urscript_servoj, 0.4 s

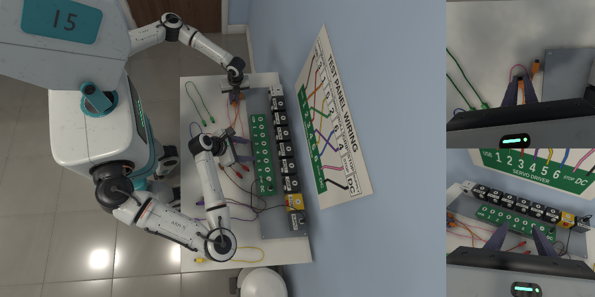R joints 73 43 -86 133 -149 91 87, 486 -139 175, 70 0 -71, 0 -100 0, 65. L joints 75 31 -93 77 -101 77 132, 530 188 15, 0 0 -100, 100 -9 0, 15. Torso joints 334. Base. Camera 290 -431 1069, 10 34 -93, 96 -28 1
servoj([1.2733, 0.7537, -1.5045, 2.3208, -2.6056, 1.5891, 1.5271]) # right
rq_move(126) # right
servoj([1.3041, 0.5488, -1.6144, 1.3378, -1.7563, 1.3416, 2.2986]) # left
rq_move(225) # left
set_torso([0.334])
set_base([0.000, 0.000, 0.0000])

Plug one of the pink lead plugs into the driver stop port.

rq_move(195) # left
set_base([0.000, 0.000, -0.0004])
